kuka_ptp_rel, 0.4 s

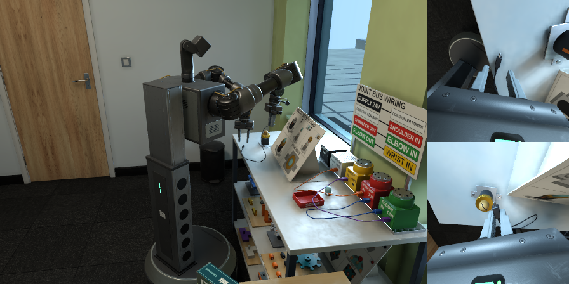R joints 109 18 -116 88 -72 27 -2, 548 -165 949, -13 4 -99, -32 -95 0, 12. L joints 97 -7 -110 93 -64 12 37, 427 -54 852, -12 -6 -99, 46 -89 0, 40. Torso joints 696. Base. Camera -1019 -1224 1601, 66 65 -38, 70 -72 -2

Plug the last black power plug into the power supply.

R: PTP_REL {A1 -0.01, A2 -0.04, A3 -0.02, A4 -0.07, A5 0.00, A6 0.02, A7 -0.03}
R: GRIP(0.0)
L: PTP_REL {A1 -3.42, A2 -0.75, A3 -1.86, A4 -1.78, A5 1.19, A6 -2.53, A7 -0.65}
